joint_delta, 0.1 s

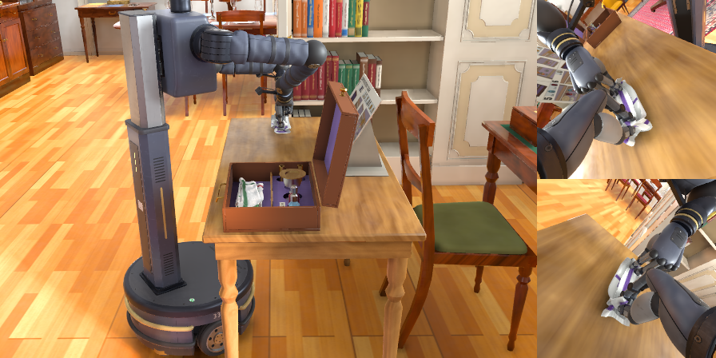R joints 83 20 -120 96 43 -27 52, 489 39 36, 2 3 -100, 54 84 3, 0, tips 15 35 124, 24 47 125, 6 48 124, -10 43 56, -22 42 51. L joints 54 22 -55 58 89 -91 -97, 544 128 40, 0 0 -100, 54 84 0, 1, tips 15 -34 125, 24 -49 125, 7 -51 126, -10 -43 56, -22 -42 51. Torso joints 698. Base. Camera -795 -1852 742, 50 77 -39, 84 -55 -2

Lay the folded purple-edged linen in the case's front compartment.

R519503500514519495495500t502511497i498496498m500496498r500500500l501499500 L505505504514503491513499t501487496i498506498m499506497r500500500l500500500
